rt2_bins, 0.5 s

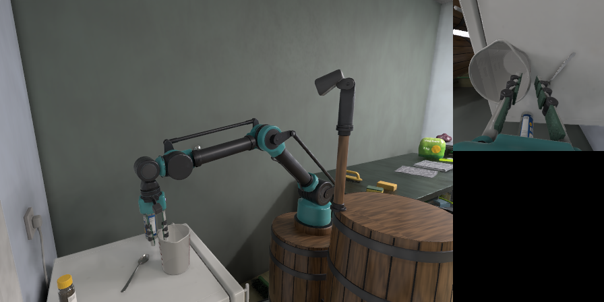R 81 751 125, -1 -8 -100, 8 99 -8, 30. Camera -711 787 590, 92 -34 -20, -35 -94 -2

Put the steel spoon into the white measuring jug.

0 124 141 174 134 99 128 189
